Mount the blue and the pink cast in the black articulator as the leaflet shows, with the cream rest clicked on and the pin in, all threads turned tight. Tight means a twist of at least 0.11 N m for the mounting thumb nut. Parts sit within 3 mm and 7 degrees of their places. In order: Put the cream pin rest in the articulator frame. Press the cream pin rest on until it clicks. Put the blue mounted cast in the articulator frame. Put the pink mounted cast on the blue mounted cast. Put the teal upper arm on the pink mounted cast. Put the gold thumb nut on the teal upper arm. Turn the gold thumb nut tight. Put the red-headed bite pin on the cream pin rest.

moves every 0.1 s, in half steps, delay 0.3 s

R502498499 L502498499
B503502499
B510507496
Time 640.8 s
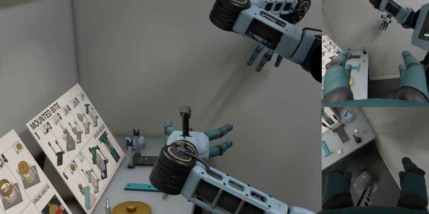C518 R584592653462590522563508577112t519434631i519566631m481566631r481434631e547540592 L516596501527507596596500473112t519566631i519434631m481434631r481566631e572617432

B520514491
B530521487
L494504492 B538528484
B545532482
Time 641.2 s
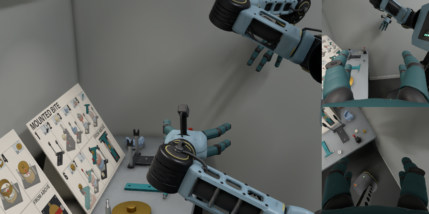C518 R583592651462590522564509576112t519434631i519566631m481566631r481434631e543540589 L513595500529507596596500471112t519566631i519434631m481434631r481566631e567617430

B549535480
B552536478
B553537477
B552536478
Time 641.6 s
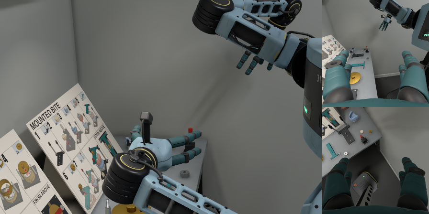C518 R571591637464590524568508573112t519434631i519566631m481566631r481434631e529540579 L493596491534507594594500466112t519566631i519434631m481434631r481566631e544617419

B548534480
R504500499 B542530483
B535525485
B527519488
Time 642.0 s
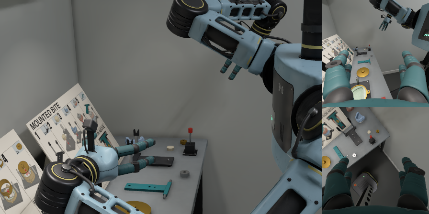C518 R557591624466590526573508568112t519434631i519566631m481566631r481434631e512540569 L470596483540507591592500460112t519566631i519434631m481434631r481566631e516617407

B517512492
B507505497
hold
hold
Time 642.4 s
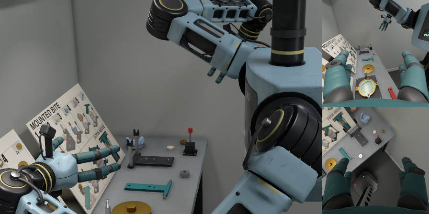C518 R549591616467590528576508565112t519434631i519566631m481566631r481434631e503540564 L457596479543507590590500457112t519566631i519434631m481434631r481566631e501618402

hold
hold
hold
hold
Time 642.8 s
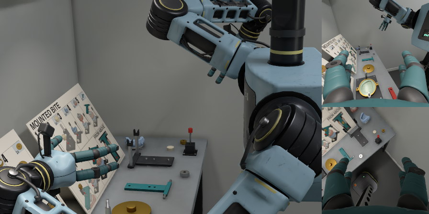C518 R550592617466590527576508565112t519434631i519566631m481566631r481434631e503540564 L458596479543507590590500457112t519566631i519434631m481434631r481566631e500617402

hold
hold
R494510505502506501500t500511500i500490500m500490500r500510500
R481522513502514501500t500512500i500488500m500488500r500512500
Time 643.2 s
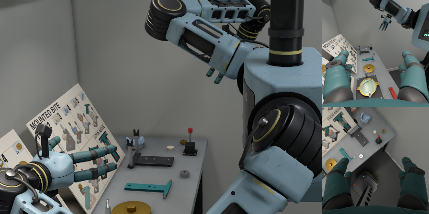C518 R549592617467590528576508565112t519434631i519566631m481566631r481434631e502540564 L457596479543507590590500457112t519566631i519434631m481434631r481566631e500617402

R460542528504528501500t500511500i500489500m500489500r500511500
R444560540506540502500t500510499i500490499m500490499r500510499
R434572547510550503500t500511500i500489500m500489500r500511500
R426578551510554501500t500511500i500489500m500489500r500511500
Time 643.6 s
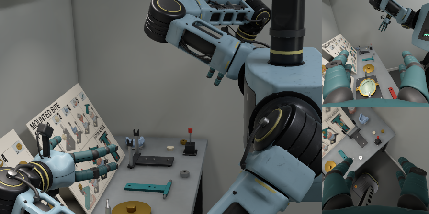C518 R546595619469590531580508559093t519446631i519555632m481555632r481445632e500543561 L457596479543507590590500457112t519566631i519434631m481434631r481566631e500617402

R424578552510556501500t500512500i500489500m500489500r500511500
R421578555510556501500t500511500i500489500m500489500r500511500
R420576557513556500500t500511500i500489500m500489500r500511500
R417572561513556500500t500505500i500489500m500489500r500511500
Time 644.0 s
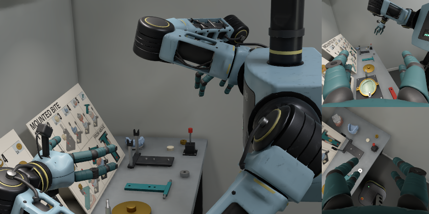C518 R534608629480588543594506533067t519459631i519543631m481543631r481457631e493555551 L457596479543507590590500457112t519566631i519434631m481434631r481566631e500617402

R414570562511556499500t500504500i500495500m500495500r500505500
R413566566511556499500t500501500i500499500m500499500r500501500
R416566571511556497500t500509498i500489497m500489497r500511497
R423568575512554495500t500501499i500498499m500498499r500502499
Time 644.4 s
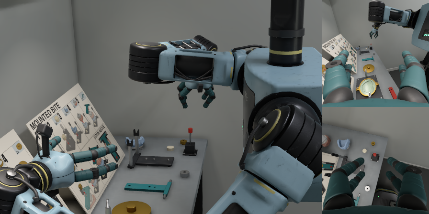C518 R522619638494586551600504505047t519469631i519532631m481532631r481468632e490564544 L457596479543507590590500457112t519566631i519434631m481434631r481566631e500617402

R443582572510554495500t500508498i500487497m500487497r500513497
R463596568510554495500t500497501i500503501m500503501r500497501
R478606558510554495500
R489604549508552494500
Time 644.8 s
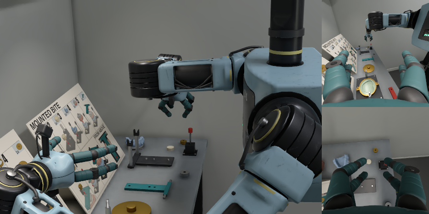C518 R508633652517583553595501468035t519474630i519525630m481525630r481475630e491578547 L457596479543507590590500457112t519566631i519434631m481434631r481566631e500617402

R495586536507540496500
R499562523505528497500
R501532511504516499500
R501512504
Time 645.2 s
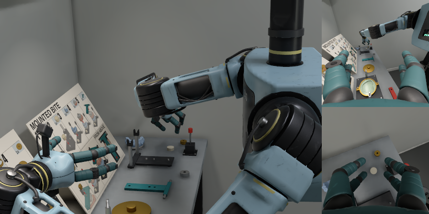C518 R505651661536580548581499441041t519471631i519529631m481529631r481471631e497593559 L457596479543507590590500457112t519566631i519434631m481434631r481566631e500617402

hold
hold
hold
hold
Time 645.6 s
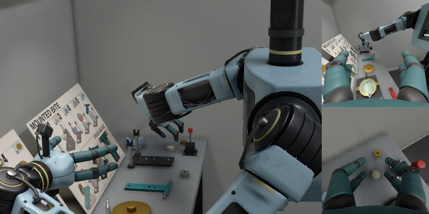C518 R505655663540579547576500436042t519471631i519529631m481529631r481471631e499596563 L457596479543507590590500457112t519566631i519434631m481434631r481566631e500617402

hold
R503496497
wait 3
R501508496t500501500i500499500m500499500r500501500
R502518494t500506499i500491498m500491498r500509498
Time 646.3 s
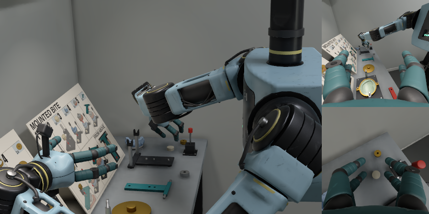C518 R505655662539579547577500436042t519471631i519529631m481529631r481471631e499596563 L457596479543507590590500457112t519566631i519434631m481434631r481566631e500617402

R502534494498500499500t500501500i500499500m500499500r500501500e508510509
R502542494i500500501m500500501r500500501
R501542496i500502501m500502501r500498501
R503532497i500501500m500501500r500499500
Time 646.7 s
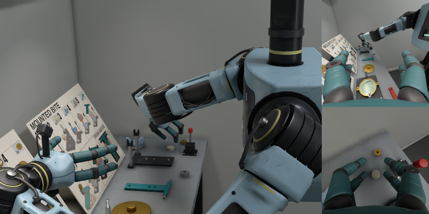C518 R505658662540579547577500436034t519474631i519525630m481525630r481475630e500598563 L457596479543507590590500457112t519566631i519434631m481434631r481566631e500617402

R503518497
hold
hold
hold
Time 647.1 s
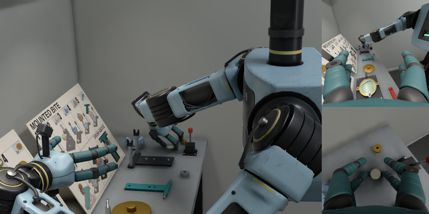C518 R505664662540579547577499436038t519473631i519527631m481527631r481473631e502600564 L457596479543507590590500457112t519566631i519434631m481434631r481566631e500617402

hold
Rt500505500i500495500m500495500r500505500
hold
Rt500505500
Rt500505500i500495500m500495500r500505500
Rt500505500i500495500m500496500
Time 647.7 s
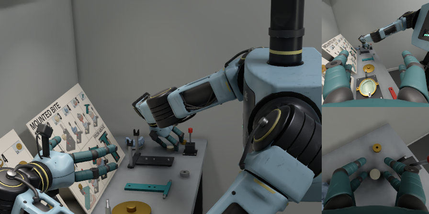C518 R505664662540579547577500436034t519475631i519525631m481525631r481474631e502600564 L457596479543507590590500457112t519566631i519434631m481434631r481566631e500617402

Rt500505500m500496500r500505500
Rt500505500i500495500m500496500r500505500
Rt500505500i500496500m500496500r500505500
Rt500505500i500496500m500498500r500502500
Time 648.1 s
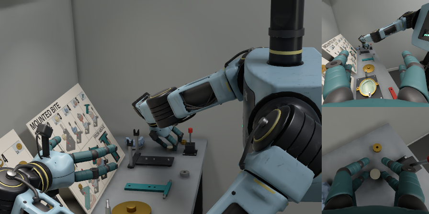C518 R505664662540579547577500436023t519480631i519520631m481520631r481477631e502600564 L457596479543507590590500457112t519566631i519434631m481434631r481566631e500617402

Rt500505500i500496500m500501500r500500499
Rt500505500i500496500m500501500
Rt500505500i500496500
Rt500505500i500496500r500499500
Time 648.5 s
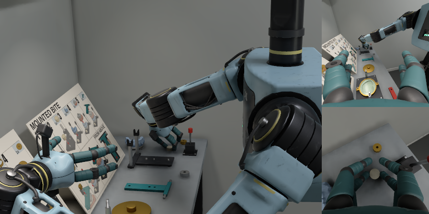C518 R505664662540579547577500436011t519487631i519515631m481518631r481478631e502600564 L457596479543507590590500457112t519566631i519434631m481434631r481566631e500617402

Rt500505500i500496500
Ri500496500
Ri500495500
Ri500499499m500499500
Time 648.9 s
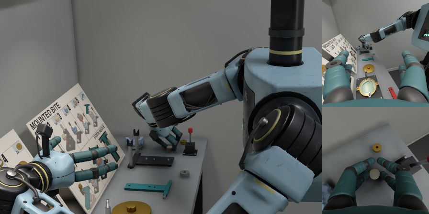C518 R505664662540579547577500436002t519493631i519511631m481518631r481478631e502600564 L457596479543507590590500457112t519566631i519434631m481434631r481566631e500617402

Rt500504498i500495498m500495499r500504499
hold
Rt500504498i500495498r500505499
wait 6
Rt500503499i500496498
hold
hold
hold
hold
Rt500502498
hold
Ri500496498
hold
hold
hold
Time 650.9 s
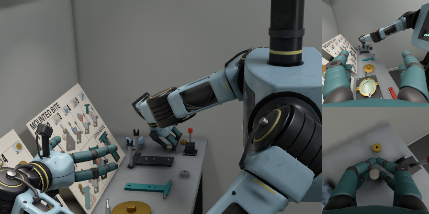C518 R505664662540579547577499436000t519495630i519508631m481517631r481478630e502600564 L457596479543507590590500457112t519566631i519434631m481434631r481566631e500617402

hold
hold
Ri500497499
hold
Rt500502499
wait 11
R500488500500498500500
R500478500500496500500
R497470495500484500500
R495468488501472502500
R492466477501454502500
R491464468502440501500e462454432
R490464457500430500500e463442428
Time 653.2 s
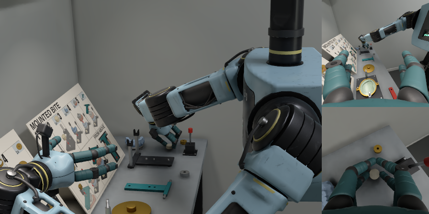C518 R505661662537579548580499440000t519495630i519508631m481517631r481478630e499598561 L457596479543507590590500457112t519566631i519434631m481434631r481566631e500617402

R492466450501424498500
R497468447501422498500
R498472445502420499500
R497478447502420499500
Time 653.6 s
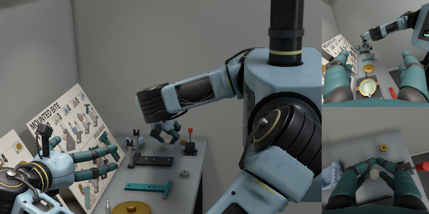C518 R502656656516580558596501472000t519495630i519508631m481517631r481478630e493589549 L457596479543507590590500456112t519566631i519434631m481434631r481566631e500618402

R495482446502418501500
R493486446502418501500
R494492444502418501500
R494500444499418502500
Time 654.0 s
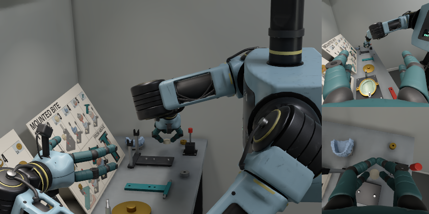C518 R501651647489579560598500517000t519495630i519508631m481517631r481478630e493590540 L457596479543507590590500456112t519566631i519434631m481434631r481566631e500617402

R498510445499418502500
R501520454499424502500
R502530465499432502500
R504534480498452499500
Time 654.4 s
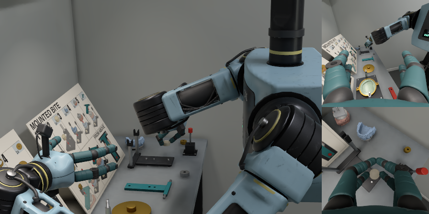C518 R499650637463579549580500561000t519495630i519508631m481517631r481478630e495598539 L457596479543507590590500456112t519566631i519434631m481434631r481566631e500617402

R503534490498470499500
R503524497
hold
hold
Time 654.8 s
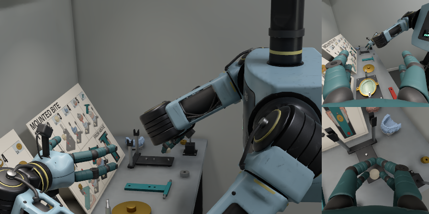C518 R498655631448579533553500585000t519495630i519508631m481517631r481478630e499605543 L457596479543507590590500457112t519566631i519434631m481434631r481566631e500617402

hold
hold
hold
hold
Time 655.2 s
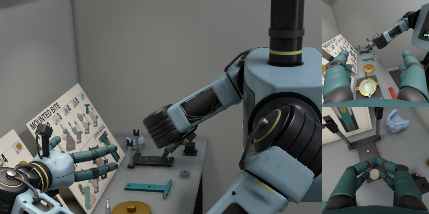C518 R498657631446579530550500587000t519495630i519508631m481517631r481478630e500606544 L457596479543507590590500457112t519566631i519434631m481434631r481566631e500617402

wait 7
R504500501
R505504504
R505512504
R505516504
R503516503
R504512501
R502508499
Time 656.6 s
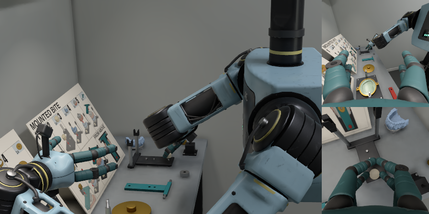C518 R499658632446579530550501587000t519495630i519508631m481517631r481478630e500607545 L457596479543507590590500457112t519566631i519434631m481434631r481566631e500617402

hold
hold
hold
hold
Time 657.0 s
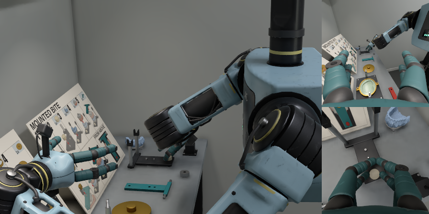C518 R499661632446579530550501587000t519495630i519508631m481517631r481478631e501608545 L457596479543507590590500457112t519566631i519434631m481434631r481566631e500617402

hold
Rt500499500i500500499m500497499r500503499
R502496499t500489501i500509500m500503499r500499500
Rt500479501i500518501m500508500r500496501
Rt500479501i500519501m500509501r500495501
R500494500t500487500i500513501m500508501
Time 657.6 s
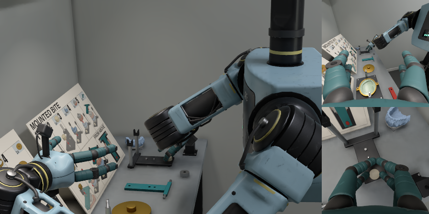C518 R499661632446579530550500587000t519494630i519509630m481517631r481478631e501608545 L457596479543507590590500457112t519566631i519434631m481434631r481566631e500617402

R500488500i500506500m500504500
R502480499r500499500
R501474496
R496476486
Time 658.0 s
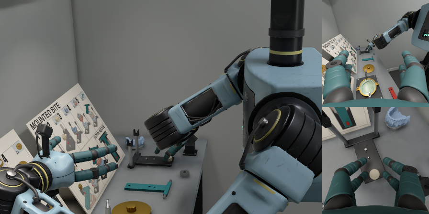C518 R499660632446579530550500587038t519473631i519527632m481526631r481474631e500607545 L457596479543507590590500457112t519566631i519434631m481434631r481566631e500617402

R487482475t500501500i500499500
R483492466
R482500463
R489508474
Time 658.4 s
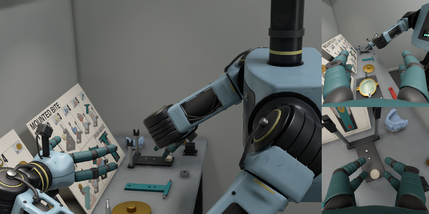C518 R499657632447579530550500587040t519472631i519528631m481527631r481473631e500606544 L457596479543507590590500457112t519566631i519434631m481434631r481566631e500617402

R494514486
R499520496
R502522501
R502522501
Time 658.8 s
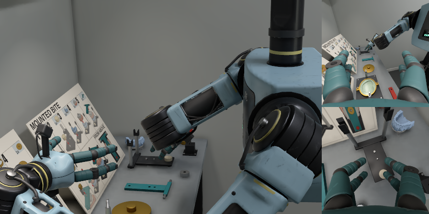C518 R495657626447579530550500587039t519473631i519527631m481527631r481473631e499605538 L457596479543507590590500457112t519566631i519434631m481434631r481566631e500617402

R502526499m500501501
R501528498
Rm500502502
hold
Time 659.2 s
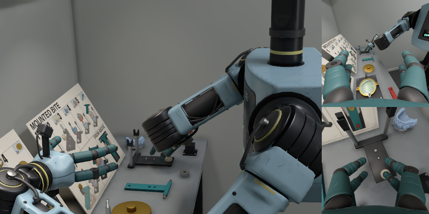C518 R495659626446578531550499587038t519473631i519527631m481526630r481473631e500606538 L457596478543507590590500457112t519566631i519434631m481434631r481566631e500617402

hold
R502508501t500494500i500505500m500508503r500494500
R503490503t500482500i500517500m500522502r500482500
R506460502t500476500i500524500m500534500r500476500e486476511
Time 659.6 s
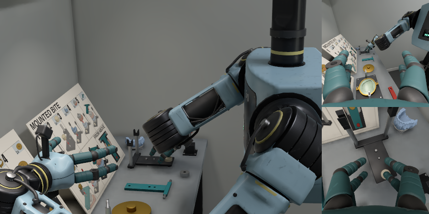C518 R495659625447578533549497587038t519473631i519527631m481527630r481473631e500606537 L457596478543507590590500457112t519566631i519434631m481434631r481566631e500617402

R511424503m500537497
R525386499m500515498
R543366496i500505499m500499499
R564372494m500493501
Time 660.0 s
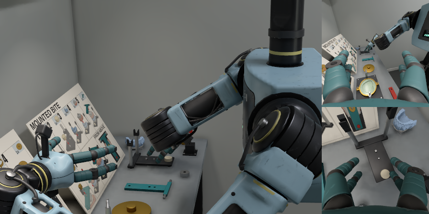C518 R496654626447579531550500587081t519451632i519547632m481555631r481453632e498604538 L457596479543507590590500457112t519566631i519434631m481434631r481566631e500618402

R580394497m500494501
R578438498
R563476498
R540498498
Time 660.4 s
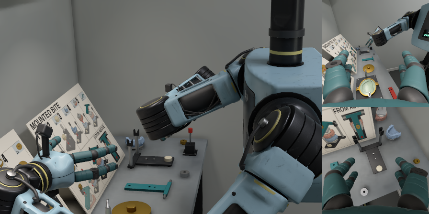C518 R503635625447579531550500587088t519448631i519552631m481555630r481449632e496599541 L457596479543507590590500457112t519566631i519434631m481434631r481566631e500618402

hold
hold
hold
hold
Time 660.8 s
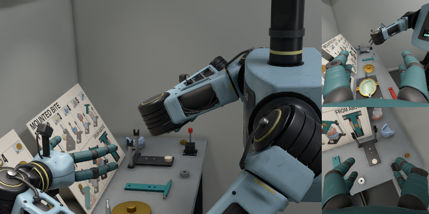C518 R513630625446579530550500587088t519448631i519552631m481553631r481449631e497599549 L457596479543507590590500457112t519566631i519434631m481434631r481566631e500617402

hold
hold
R502500501
hold
hold
R502500499
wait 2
B499497503
B495490512
R504500501 B490479525
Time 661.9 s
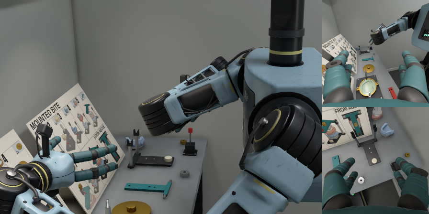C518 R513630625446579530550501587088t519448631i519552631m481553631r481449631e497600549 L457596479543507590590500457112t519566631i519434631m481434631r481566631e500617402

B486468538
B483459549
B480451559
B478445566
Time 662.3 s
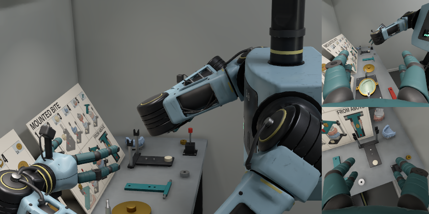C518 R509630626446579529547500589088t519448631i519552631m481553631r481449631e497600550 L459596478540506591592500460112t519566631i519434631m481434631r481566631e506618403

B476441570
B476440571
B477441570
B478445566
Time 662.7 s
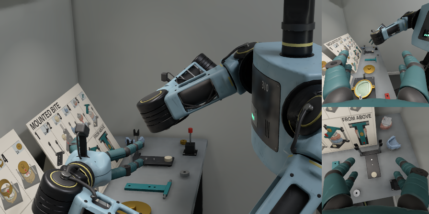C518 R493630635441579517528500596088t519448631i519552631m481553631r481449631e495600559 L473596480521507598598500479112t519566631i519434631m481434631r481566631e536617417

B479450561
B482457552
B485465542
B489475530
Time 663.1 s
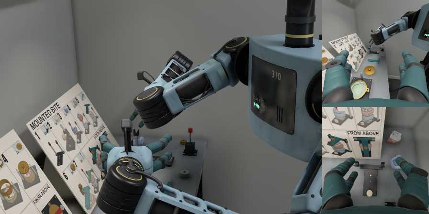C518 R474631641439579504508501600088t519448631i519552631m481553631r481449631e491600565 L486596485500507600600500500112t519566631i519434631m481434631r481566631e560617436

B494487517
hold
hold
hold
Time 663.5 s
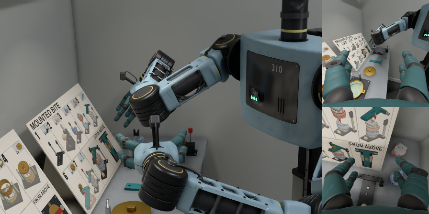C518 R462631642439579497496501600088t519448631i519552631m481553631r481449631e489600568 L493596489489507599599500511112t519566631i519434631m481434631r481566631e571617446

hold
hold
hold
hold
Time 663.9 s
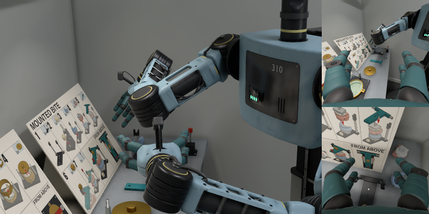C518 R462630640439579497496500600088t519448631i519552631m481553631r481449631e489600568 L493596487489507599599500511112t519566631i519434631m481434631r481566631e571617446

hold
R503500503501506498500
R507502512500516494500
R510508524498534485500
